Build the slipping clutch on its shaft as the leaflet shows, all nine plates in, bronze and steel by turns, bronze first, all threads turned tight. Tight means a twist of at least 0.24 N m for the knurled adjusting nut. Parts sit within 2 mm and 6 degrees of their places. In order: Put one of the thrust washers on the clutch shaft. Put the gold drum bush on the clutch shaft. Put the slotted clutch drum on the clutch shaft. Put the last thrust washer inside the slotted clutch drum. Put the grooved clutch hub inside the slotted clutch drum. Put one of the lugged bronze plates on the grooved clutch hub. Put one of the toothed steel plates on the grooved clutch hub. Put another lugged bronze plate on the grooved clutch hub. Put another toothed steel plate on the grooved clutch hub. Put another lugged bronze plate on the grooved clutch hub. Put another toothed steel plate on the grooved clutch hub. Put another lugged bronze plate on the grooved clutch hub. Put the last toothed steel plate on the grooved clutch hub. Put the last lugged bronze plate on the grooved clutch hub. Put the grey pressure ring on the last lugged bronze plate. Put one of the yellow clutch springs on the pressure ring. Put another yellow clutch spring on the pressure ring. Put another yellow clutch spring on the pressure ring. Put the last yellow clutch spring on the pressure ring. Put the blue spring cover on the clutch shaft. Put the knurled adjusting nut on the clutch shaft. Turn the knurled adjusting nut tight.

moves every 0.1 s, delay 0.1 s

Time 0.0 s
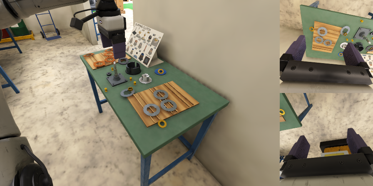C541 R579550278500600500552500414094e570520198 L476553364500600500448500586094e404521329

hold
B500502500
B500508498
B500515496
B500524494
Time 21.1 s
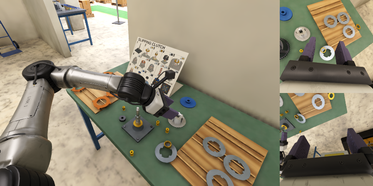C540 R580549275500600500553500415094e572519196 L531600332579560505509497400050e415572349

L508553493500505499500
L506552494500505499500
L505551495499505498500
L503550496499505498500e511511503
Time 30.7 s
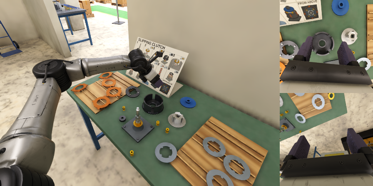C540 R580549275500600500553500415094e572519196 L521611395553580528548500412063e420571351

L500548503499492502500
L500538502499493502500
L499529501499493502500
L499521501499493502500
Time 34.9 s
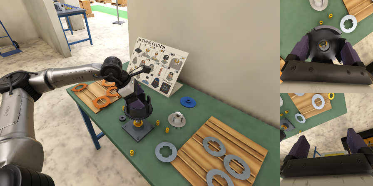C541 R580546279500600500552500414094e571516200 L500603359556583500500500400081e395574346

L499530501
L499528501
L499525501
L499518501500501500500
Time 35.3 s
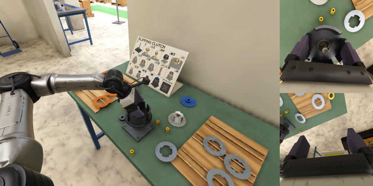C541 R581546278500600500551500414094e571517199 L502617358556583500500500400081e395576345

L499508501
hold
L500495502
hold
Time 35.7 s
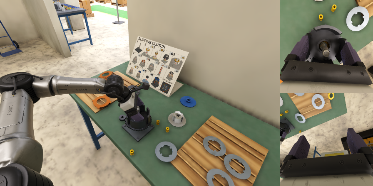C541 R581547278500600500551500414094e571517199 L501622358556583499499500400081e396576345

hold
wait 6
L499499497507500502500
L500502494513500503500
L500503494510500502500
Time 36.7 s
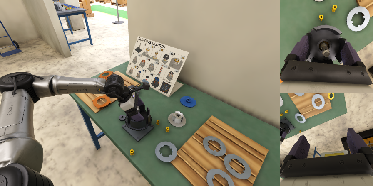C541 R581547278500600500551500414094e571517199 L501622358555584502499503400081e396576345

L500502498
L499499502
L499498504
L500497505
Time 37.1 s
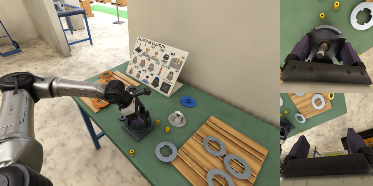C541 R581547278500600500551500414094e571517199 L502624357553584509499512401081e396576346

L500497506
L500497506497500500500
L500497506495500500500
L500498505494500500500
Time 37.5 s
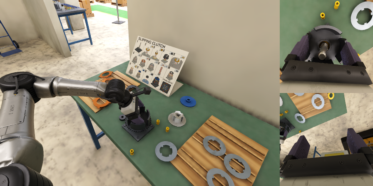C541 R581547278500600500551500414094e571517199 L502625358553585507499509400081e397576346

L500498503494500500500
L500497502496500499500
hold
hold
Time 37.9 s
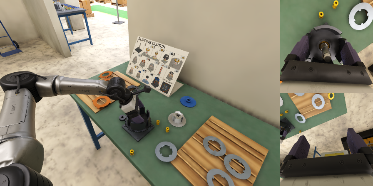C541 R581547278500600500551500414094e571517199 L502626359553585499499499400081e397576346

L499496501
hold
hold
hold
L500498501
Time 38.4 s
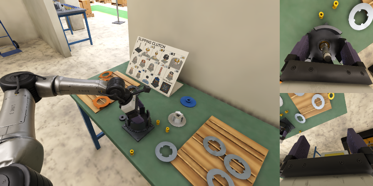C541 R581547278500600500551500414094e571517199 L502626359553585499499500400081e397576346

L500500501
L499501501
L499500501500500500490
L499499501500500500490
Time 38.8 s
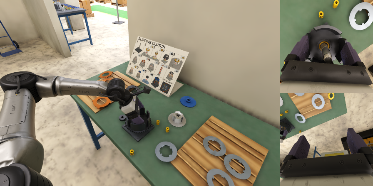C541 R581547278500600500551500414094e571517199 L502627358553585499499500400081e397576346

L499499501500500500490
L499500501500500501490
hold
hold
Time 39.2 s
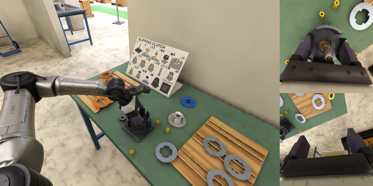C541 R583549274500600500552500415094e574519194 L503629354553585500500500400071e399578340

L500499500
L499494500
L500487500
L500477500
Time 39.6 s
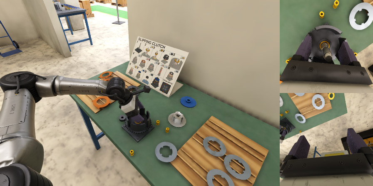C541 R583549274500600500552500415094e574519194 L503627354553585500500500400068e399578340

L500470500
L500468500
L501472499500500500494
L506482494500502500500
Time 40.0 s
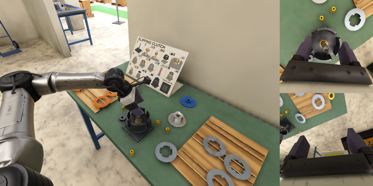C541 R583549274500600500552500415094e574519194 L503615354553585500500500400068e398577340

L514494488501503499500
L523502480501504499500
L531507472501505500500
L536509467501505500500
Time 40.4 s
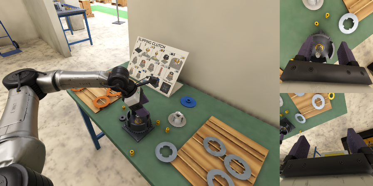C541 R583549274500600500552500415094e574519194 L510613348554584498495501400062e403576342

L540510464501505499500
Re500500500 L540510463501505499500e545494516
L540510463501505499500
L540509464501505499500
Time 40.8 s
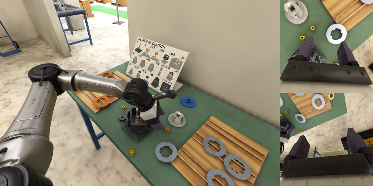C541 R583548274500600500552500415094e574519194 L527617333554584496488503401062e419575349

L540511463500505499500
L541510463501505499500
L541510463501505499500e556500503
L540511463501505499500e557500499
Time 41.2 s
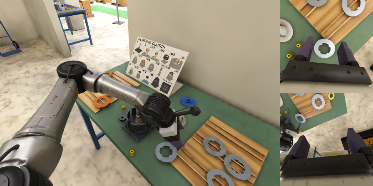C541 R583548274500600500552500415094e574519194 L544622317554584493481504402062e441575353

L539511464501505499500e555502496
L539511463501505499500e556505492
L540511464501505499500e555506489
L541512463501505499500e555507484
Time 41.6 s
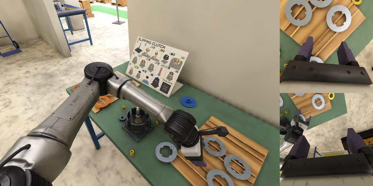C541 R583548274500600500552500415094e574519194 L563627300554583490473506404062e471576351

L540512463501505499500e552509482
L539512464501505499500e550508479
L539513464501505499500e547510477
L539514465501505499500e544510475
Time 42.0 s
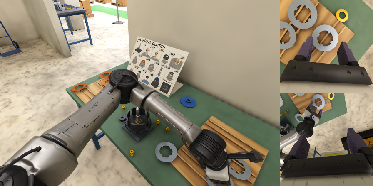C541 R583549274500600500552500415094e574520194 L579632285554583487466508406062e492580342

L539514465500505499500e544510471
L537515466500504499500e539511471
L534516469501504499500e535512471
L525517477501505498500e525511477
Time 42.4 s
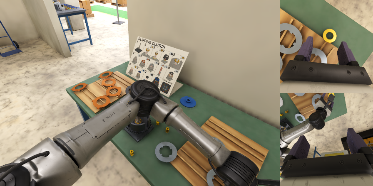C541 R583548274500600500552500415094e574519194 L595639271554583484460509409062e509584330

L517516485501505498500e516509484
L509510494e507506492
Le501504498
hold
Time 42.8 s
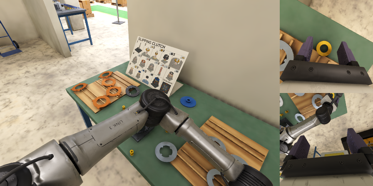C541 R583548274500600500552500415094e574519194 L600643267555582482456510411062e513586326

hold
L500503500499504504500
L500507501499509507500
L501508501498511508500
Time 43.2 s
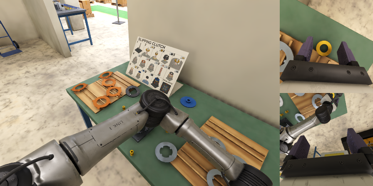C541 R583549274500600500552500415094e574519194 L600645267551584480453508412062e513587326

L500509501498510508500
L500514501499506505500
L500517501500502502500
L499512500
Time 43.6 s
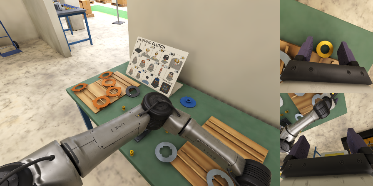C541 R583549274500600500552500415094e574519194 L600649267541587473442502418062e515589324

hold
L500500500
L500500500500500500474
L500500500
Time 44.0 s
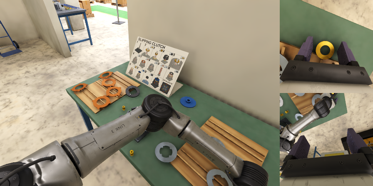C541 R583549274500600500552500415094e574519194 L600651267541587473442501418062e515590323

hold
hold
hold
hold
hold
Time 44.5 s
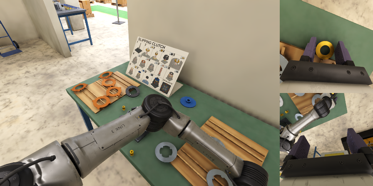C541 R583549274500600500552500415094e574519194 L600651267541587473442501418047e515590323

hold
L500499500
L500491500
L500480501500499500500
L499469503499498499500
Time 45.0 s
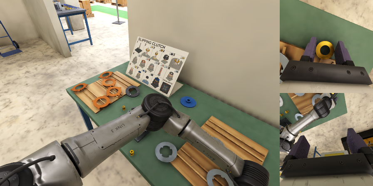C541 R583549274500600500552500415094e574519194 L600648267541587473443501418047e515588324

L496462505499496498500
L489456510498495498500e485473517
L484454514498495498500
L478457520498495498500
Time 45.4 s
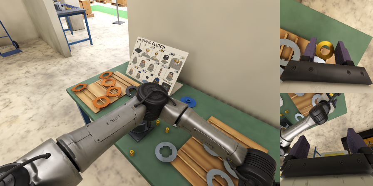C540 R580548275500600500553500415094e572519196 L593630273546585474449501414047e506578331

L474461524499495498500
L470466527499495498500
L468470529498496498500
L466474531498496498500
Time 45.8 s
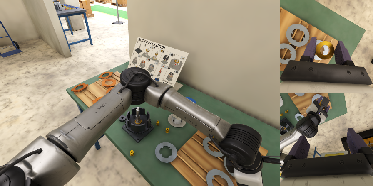C540 R580549275500600500553500415094e572519196 L581616284550583476455501411047e491571341

L464476532499495498500e455488521
L463480533499495498500e451491520
L462483534498495498500e448495518
L462485535498495498500e447497515
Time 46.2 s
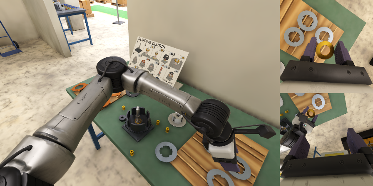C541 R583548274500600500552500415094e574519194 L570607294554581477460501408047e480568347

L462487535499495498500
L462489534499495498500
L461491535499495498500
L461493535499495498500
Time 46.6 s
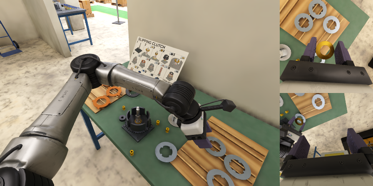C541 R583548274500600500552500415094e574519194 L552601310559578481468501405047e451568353

L460494536499495498500
L461496536499496498500
L460497536499496497500
L461499535499495497500
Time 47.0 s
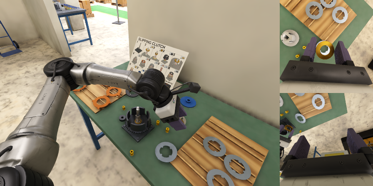C541 R583548274500600500552500415094e574519194 L538599323562576483473500404047e433571352

L461501535500495498500
L461503536500495498500
L461504536499495497500
L461507536499495497500
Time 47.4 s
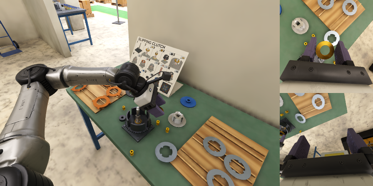C541 R583548274500600500552500415094e574519194 L519600339567573487481500402047e407575345

L462511534499495498500
Re500500501 L468515529500495498500e469508482
L475518523500495498500
L485519514500496498500
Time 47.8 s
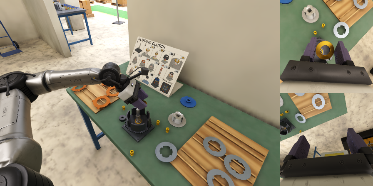C541 R583549274500600500552500415094e574519194 L505606351570571492488500401047e394578337

L493522507500497499500
L498526502500498499500
L500530501
L500530500
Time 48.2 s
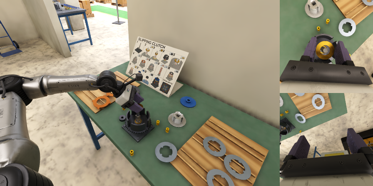C541 R583548274500600500552500415094e574519194 L503615353572570494491500400047e392578335

L500525500
L500514500
L500505500
hold
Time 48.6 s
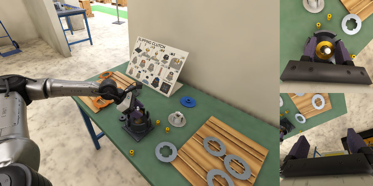C541 R583548274500600500552500415094e574519194 L503623353572570494491500400047e392578336

hold
L500503499
L499506499
L499507500
L500508500
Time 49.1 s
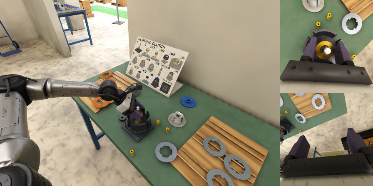C541 R583548274500600500552500415094e574519194 L503625353572570494491500400047e392578336

L500514500
L500519500
L500516500
L500509500500500500510
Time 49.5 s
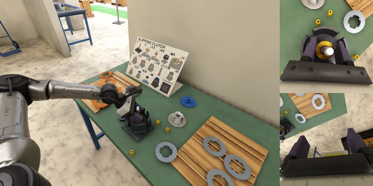C541 R583548274500600500552500415094e574519194 L503631353572570494491500400047e394578337

L499503501500500500509
hold
L500500500
hold
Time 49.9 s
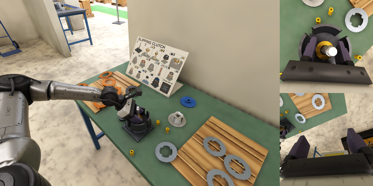C541 R583548274500600500552500415094e574519194 L503633353572570494491500400049e394578337

hold
L500498500
L500490500
L501481501500500501516
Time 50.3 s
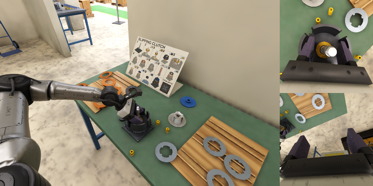C541 R583548274500600500552500415094e574519194 L503632353572570494491500400056e394578337

L505471502
L512463503500500502500
L524462505500500503500
L536465508500501503500
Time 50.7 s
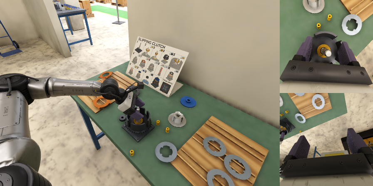C541 R583549274500600500552500415094e574519194 L505621354570571494491500400070e394578337

L546474510501501503500
L550483511501500503500
Re500500501 L552494512500500503500e554492521
L552502512500501503500
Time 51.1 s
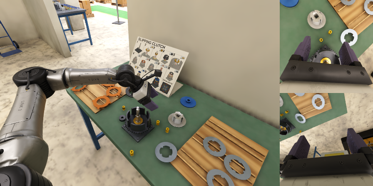C541 R583548274500600500552500415094e574519194 L525610358567574494490500400072e417575349

L551511512501501502500
L549521511501500503500
L544530510501500503500
L537537509501500503500
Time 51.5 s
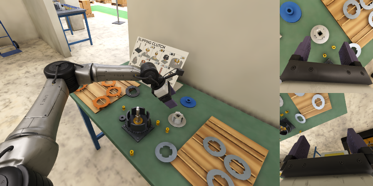C541 R583548274500600500552500415094e574519194 L547615363563577493489500401072e439575353

L527542507
L517543504500500502500e525510500
L508537502501500503500
L503527502501500503500
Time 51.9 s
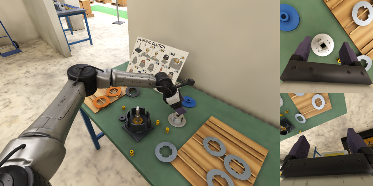C541 R583548274500600500552500415094e574519194 L556630365561579493489499401072e449578354

L500516501
hold
hold
hold
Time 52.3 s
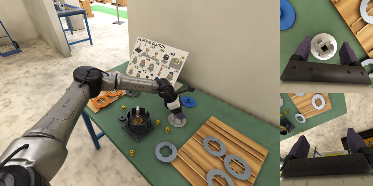C541 R583548274500600500552500415094e574519194 L557637366559581493489500401072e452580353

L500506500
L500514500
L499519499
L500518499
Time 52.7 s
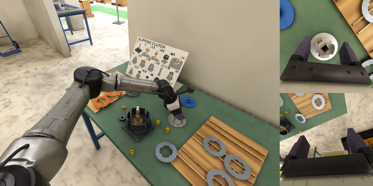C541 R583548274500600500552500415094e574519194 L557640366558581494489500401072e453581353

L500511500
hold
hold
L500500500500501500472
